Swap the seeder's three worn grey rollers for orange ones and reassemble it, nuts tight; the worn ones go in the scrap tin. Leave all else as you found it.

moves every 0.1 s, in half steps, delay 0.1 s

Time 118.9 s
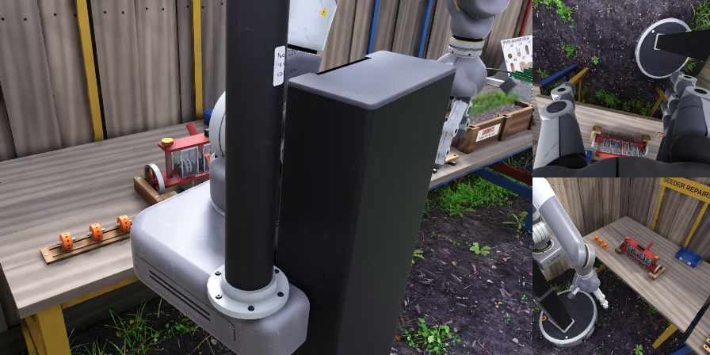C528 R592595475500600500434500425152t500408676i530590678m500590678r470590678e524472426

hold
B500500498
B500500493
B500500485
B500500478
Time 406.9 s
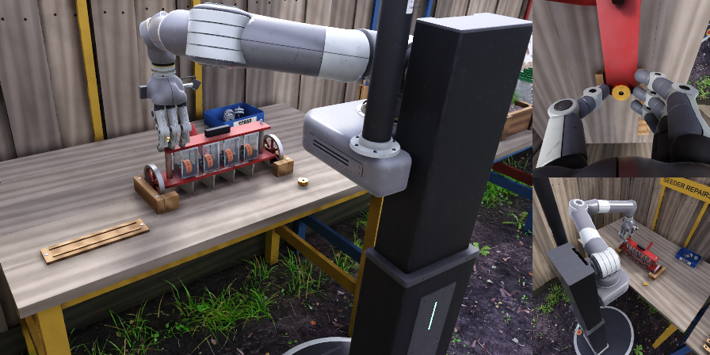C528 R437633553500600500560500420041t500467676i530530678m500531678r470530678e478544465

R500500500500394500500
R500500500500394500500
R502500499500394500500e510452522
R500498500500394500500
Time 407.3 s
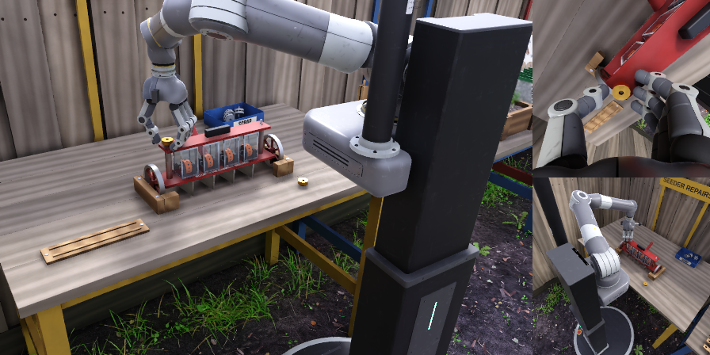C528 R436633553500600500599500488041t500467676i530530678m500531678r470530678e480532470

R500498500500394500500
R501500502500394500500
R501500502500394500500e512460530
R500498500500394500500
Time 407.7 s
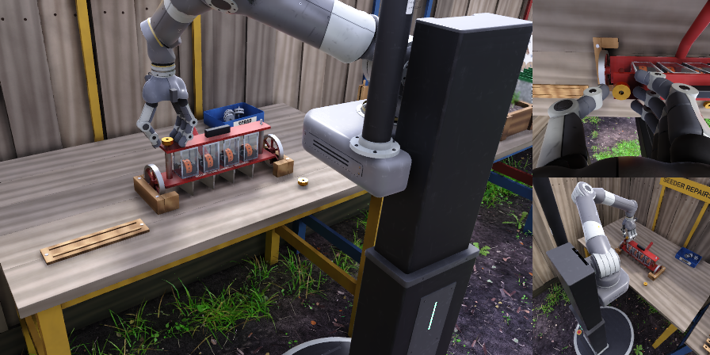C528 R437633553500600500577500564041t500467676i530530678m500531678r470530678e483521477

R500500500500394500500
R501500502501394502500
R501498502500394500500
R500498500500396500500e516470537
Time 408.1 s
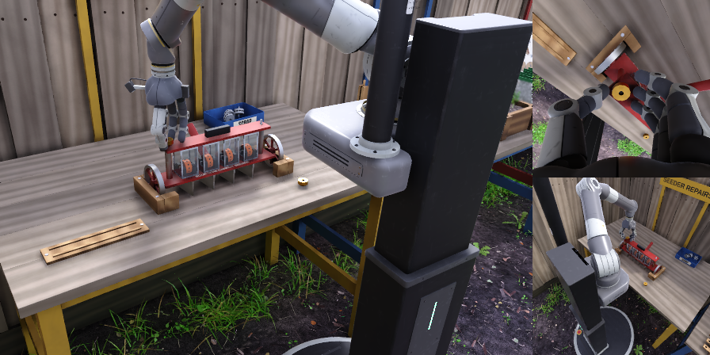C528 R436633553500600500506500600041t500467676i530530678m500531678r470530678e486512485

R499500498500396500500
R501500497500394500500
R500498500500394500500
R501500502500394500500e515478540
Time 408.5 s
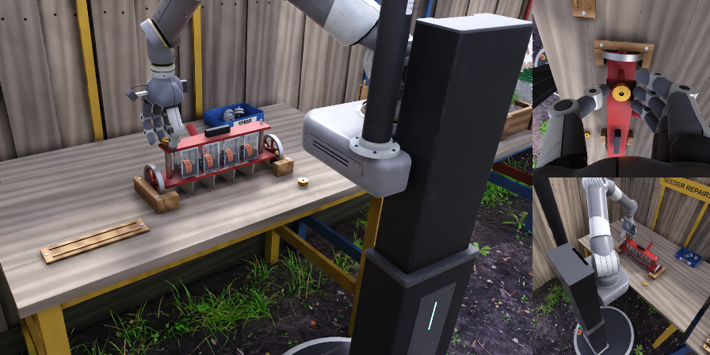C528 R436633552500600500432500574041t500467676i530530678m500531678r470530678e490505494

R500500500500394500500
R502500499500394500500
R501498502500394500500
R501500502500394500500e513488536
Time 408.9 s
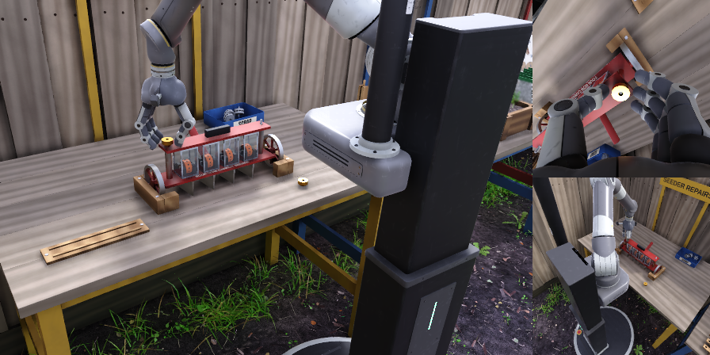C528 R436633552500600500400500501041t500467676i530530678m500531678r470530678e494500503

R500500500500396500500
R501500497500396500500
R502498499500394500500
R501498502500394500500
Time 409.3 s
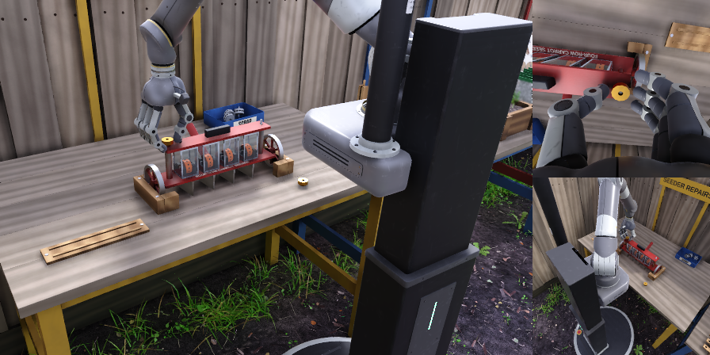C528 R436633552500600500430500429041t500467676i530530678m500531678r470530678e498498512

R500500500500394500500e514498533
R500500500500394500500
R500500500500394500500
R501500502500396500500
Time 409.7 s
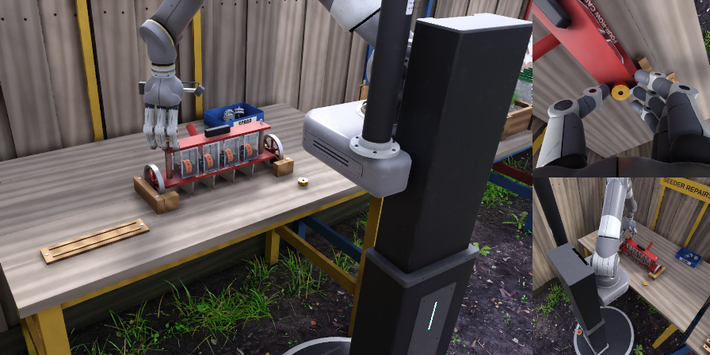C528 R436633552500600500504500400041t500467676i530530678m500531678r470530678e501497520

R499500503500408500500
R498500501500426500500e515502542
R500500500500454500500
R501500502500482500500
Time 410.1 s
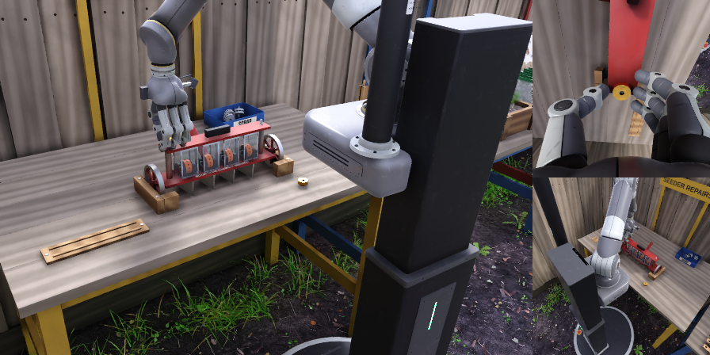C528 R436633553500600500567500426041t500467676i530530678m500531678r470530678e505497529

hold
hold
Rt500502500i500498500m500498500r500499500
Rt500505500i500494500m500490500r500491500
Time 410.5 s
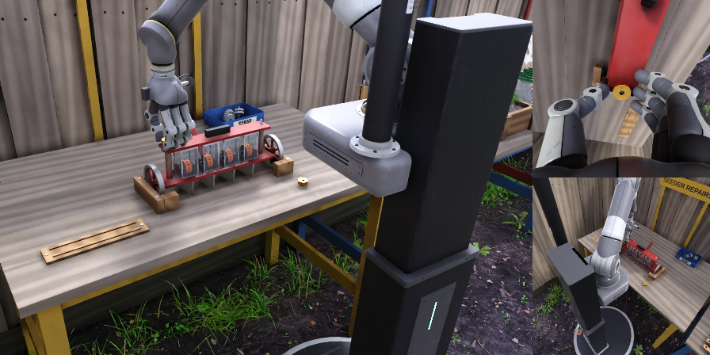C528 R436633553500600500573500432041t500467676i530530678m500531678r470530678e505497530

Rt500505500m500490500
Rt500505500i500494500m500495500r500496500
Rt500505500i500495500m500501500r500497500
Rt500502499i500499499m500498499r500501500
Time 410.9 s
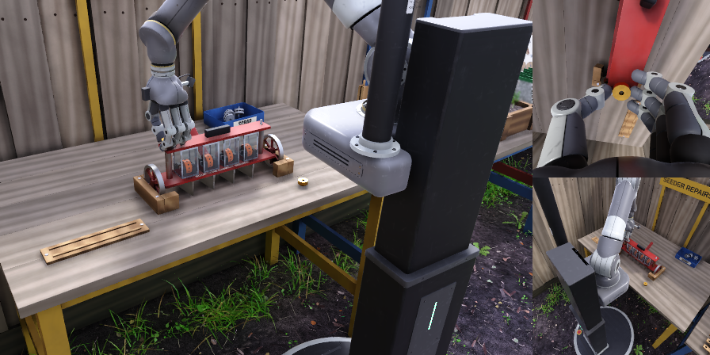C528 R436633553500600500573500432029t500472676i530524678m500525679r470523678e505497530

Rt500508497i500496498m500493498r500496499
Rt500516494i500492497m500488496r500492497
Rt500522491i500489496m500485495r500488496
R500498500500518500500m500485495e507502512
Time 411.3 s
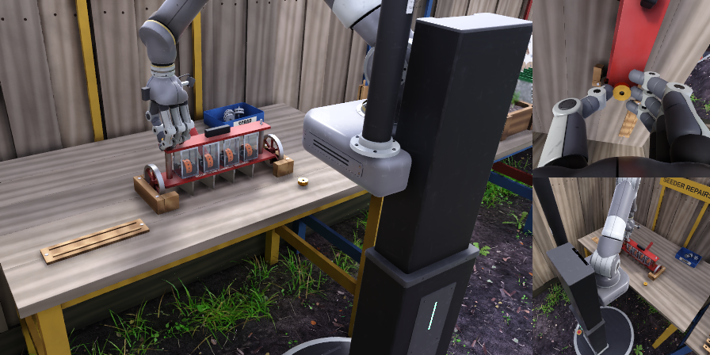C528 R436633553500600500573500432026t500476675i530519677m500525678r470519677e505497530

R502498499500546500500t500518493i500495499m500483495
R503498498500572500500t500516494i500499500r500499500
R502498496500592500500t500513495i500501501m500485496r500501501
R502498496500602500500t500511496i500503501m500486496r500502501
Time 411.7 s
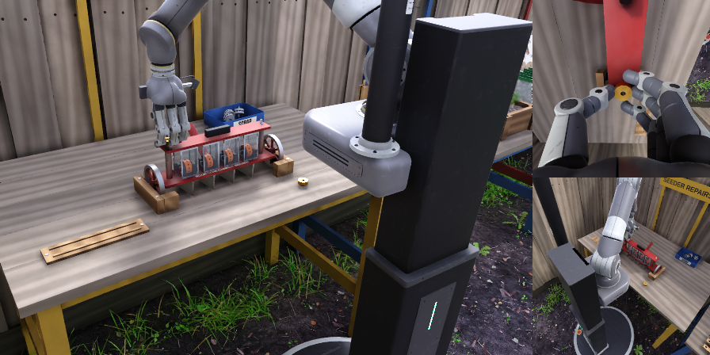C528 R436633553500600500549500413024t500478674i530511674m500526678r470511674e505497530

R502498496501604502500t500509497i500503502m500487497r500503502
R502498495501604502500t500508497i500503501m500488497
R502498495500604500500t500507498i500503501r500503501
R501500497500604500500t500507498m500489498
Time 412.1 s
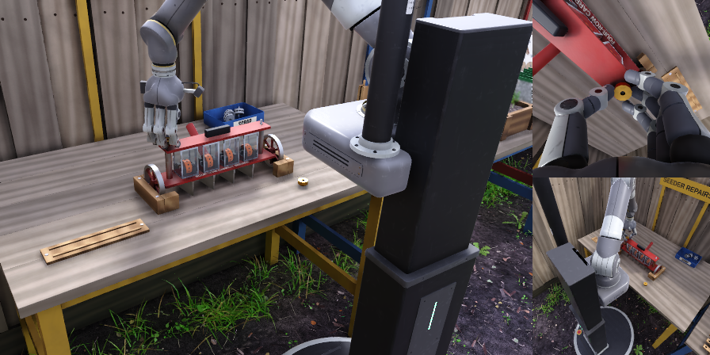C528 R437633553500600500473500404025t500477675i530514676m500525679r470513676e503497524

R501500497500604500500t500506498i500502501m500489497e482502455
R501498497500604500500r500501501
R501500497500602500500m500490497
R501500497500602500500r500501500
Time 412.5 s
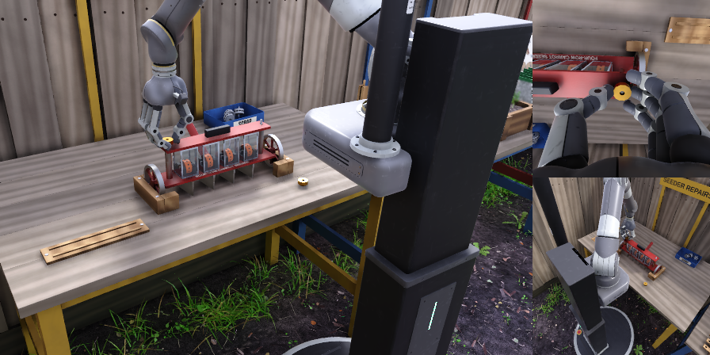C528 R437633553500600500413500451025t500476675i530516677m500525679r470515676e499497515

R501500497500604500500i500501500
R501500497500604500500t500506498r500501500
R501498497500602500500e482514455
R501500497500602500500
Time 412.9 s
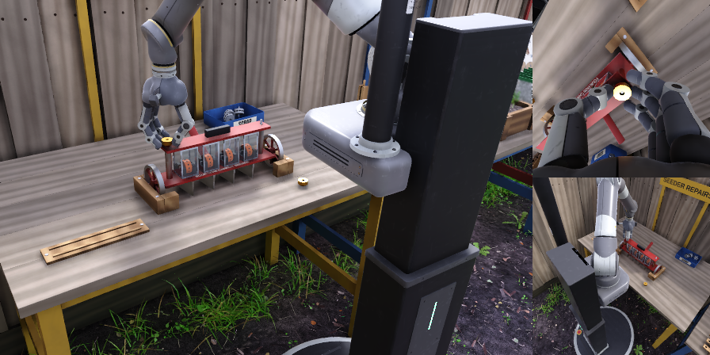C528 R437633553500600500404500528025t500476675i530517677m500525679r470516676e496499508

R499500498500602500500t500507498i500499500m500489497r500499500
R499498498500604500500
R499500498500602500500e482524455
R499500498500602500500
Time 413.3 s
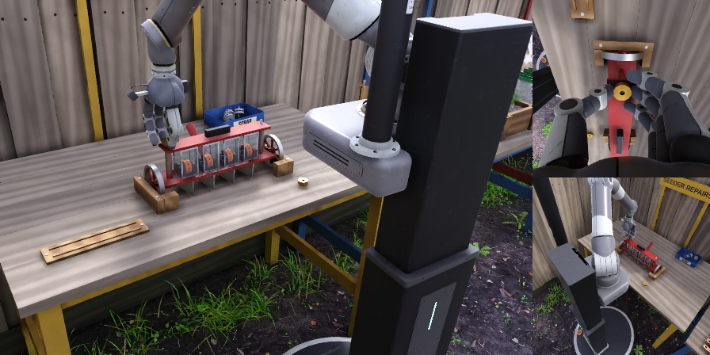C528 R437633552500600500452500588025t500476675i530517677m500525679r470516677e492502498

R499498498500602500500
R500500500500602500500t500506498m500490497
R500500500500604500500t500505498r500501500e483534457
R500498500500604500500i500501500
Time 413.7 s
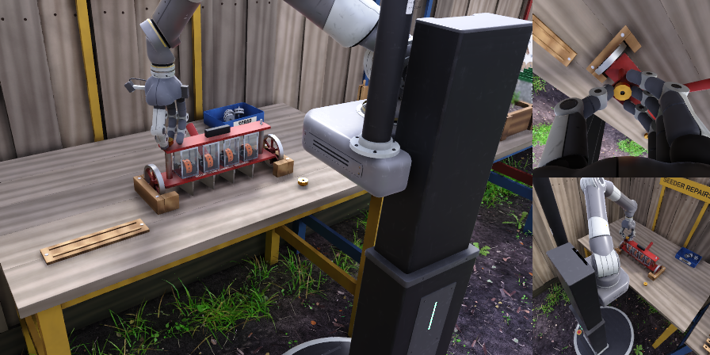C528 R436633552500600500527500596026t500477675i530516677m500525679r470516677e488508489

R500500500500602500500e482542455
R500500500500602500500t500505499m500489497e481548454
R500498500500602500500t500506498
R500500500500602500500t500507498i500499500r500499500e486548462
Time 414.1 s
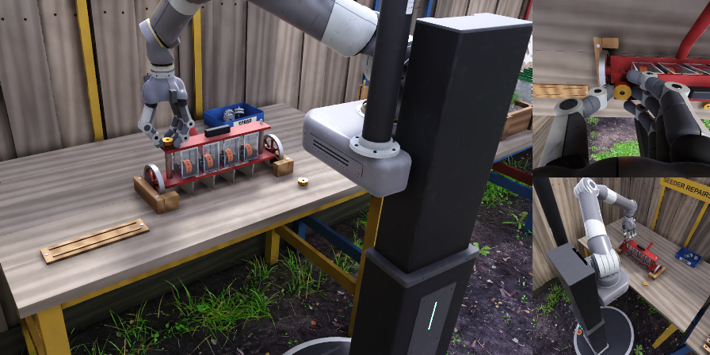C528 R436633552500600500588500548026t500476675i530517677m500525679r470516677e484518479

R501500502500602500500
R502498499500604500500t500506498m500489497
R502500499501604502500
R503500501501602502500t500505498i500501500m500491497r500501500
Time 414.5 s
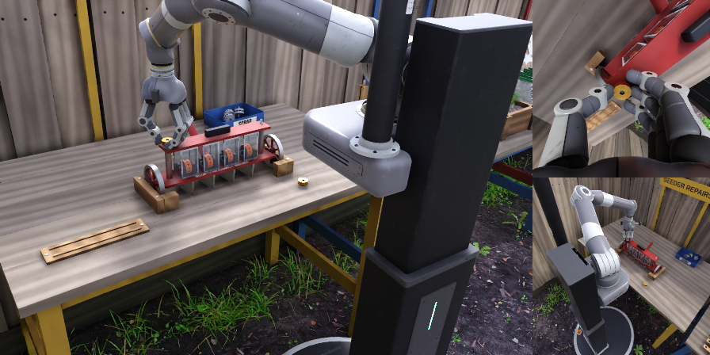C528 R436633553500600500596500472025t500476676i530516677m500525679r470516677e481528472

R502498499498602501500e490552478
R500500500498604501500m500491497
R501500502500602500500t500507498m500490497
R502498499500590500500t500509498i500499500r500499500
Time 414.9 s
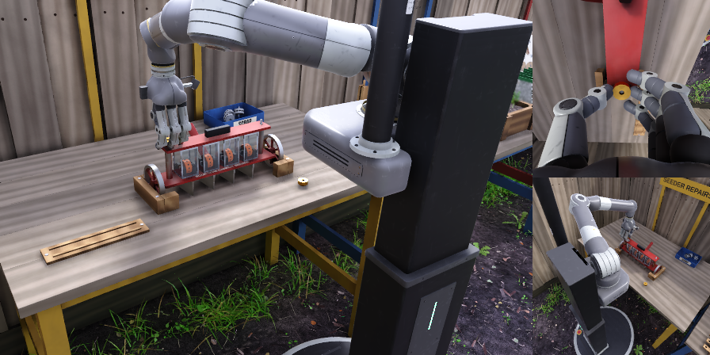C528 R436633553500600500548500412026t500475676i530517677m500524679r470516677e479539467

R502498499500572500500t500510497i500498500m500489497e494548490
R502498499500546500500e495546491
R500500500500518500500t500509497i500499500m500490497
Rt500507498i500501500m500491497
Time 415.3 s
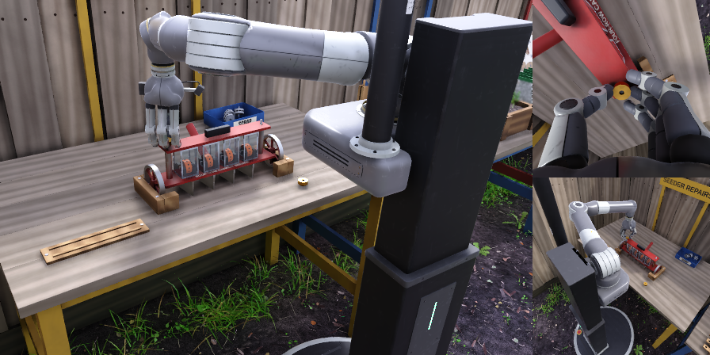C528 R436633553500600501496500400025t500476676i530516677m500524679r470516677e478550464

Rt500506498r500501500
Rt500504499i500502501m500492498
Rt500502499i500501500m500496499
Rt500501500i500499500m500501500r500499500
Rt500499500i500501500m500502500r500501500
Rt500497500i500502500m500503500r500503500
Rt500496500i500504500m500504500r500505500
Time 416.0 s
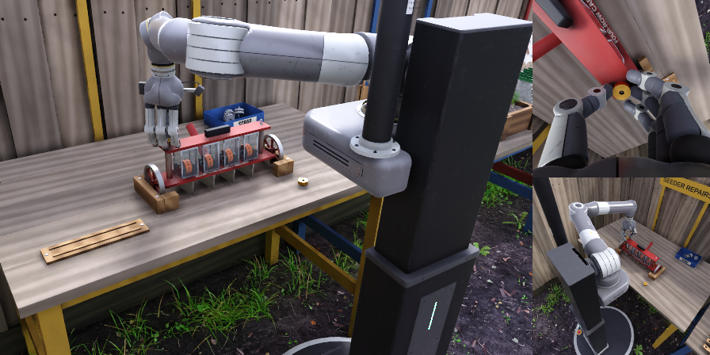C528 R436633553500600500495500400028t500474676i530517677m500526679r470516677e478550464

Rt500492499i500511500m500506499r500511500
Rt500495500i500511501m500504499r500511501
Rm500502499
Rt500499500i500504501
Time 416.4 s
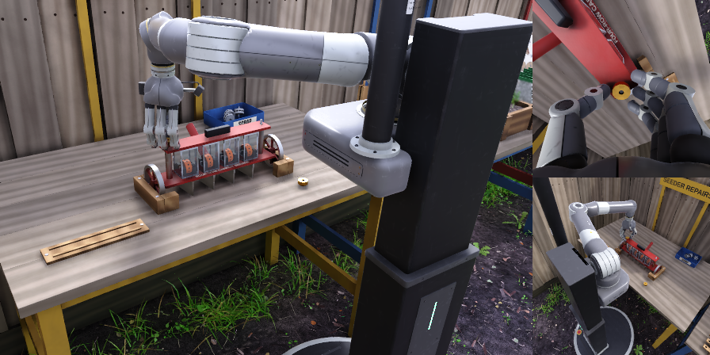C528 R436633553500600500495500400039t500468676i530526677m500531678r470526677e478550464

Rr500502501
R502498499500484500500
R502498499500458500500i500501500
R502500499500432500500
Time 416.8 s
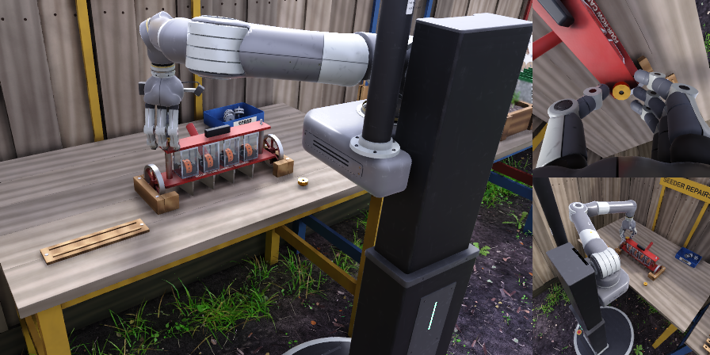C528 R436633553500600500499500400041t500467676i530530678m500531678r470530678e478549464

R502500499500412500500m500499500e505458509
R499498498500400500500
R499498498500398500500
R500500500500396500500
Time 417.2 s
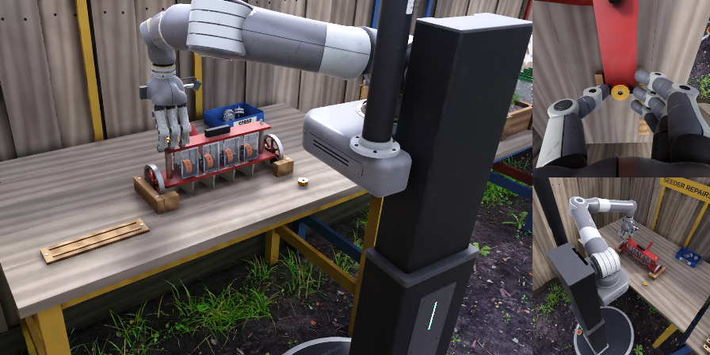C528 R437633552500600500558500419040t500467676i530530678m500531678r470530678e479540466

R501500502500396500500e507456521
R500498500500398500500
R500498500500398500500
R500500500500398500500
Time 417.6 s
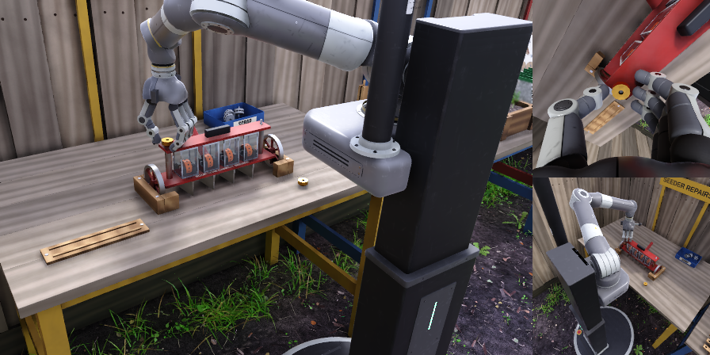C528 R437633553500600500599500484040t500467676i530530678m500530678r470530678e481530471

R501500502500398500500
R500500500500396500500e514458529
R500498500501396502500
R502498499500398500500
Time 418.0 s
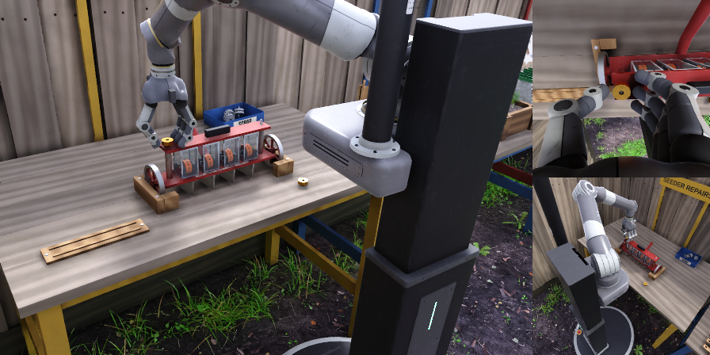C528 R436634553500600500581500559040t500467676i530530678m500530678r470530678e483519478

R501498502500398500500
R501500502500398500500
R500500500500398500500e515470535
R500500500500398500500
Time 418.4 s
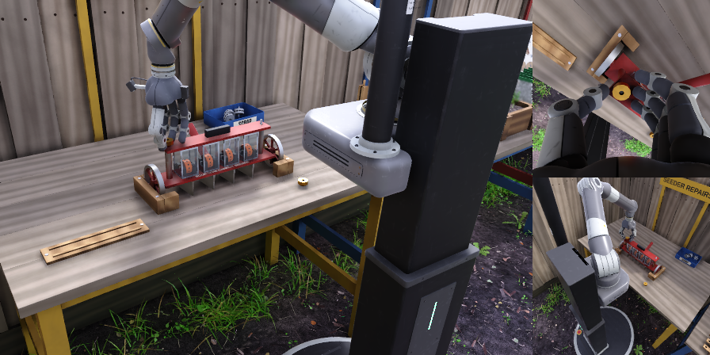C528 R436634553500600500515500599040t500467676i530530678m500530678r470530678e487510487

R500500500500398500500
R500498500500398500500
R502498499500398500500e516478537
R502500499500398500500
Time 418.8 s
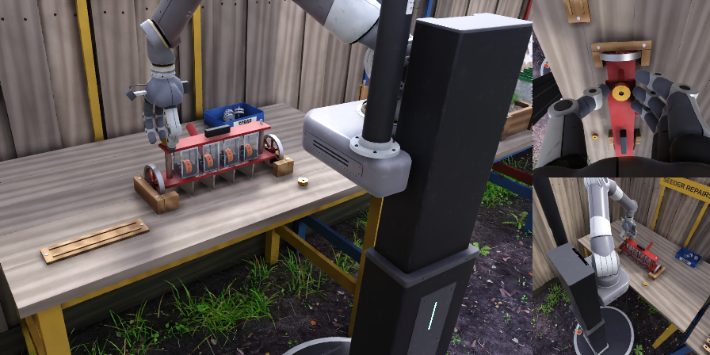C528 R436634553500600500441500581040t500467676i530530678m500530678r470530678e491504496

R500500500500398500500
R500498500500398500500
R501500502500398500500e513486536
R500500500500398500500
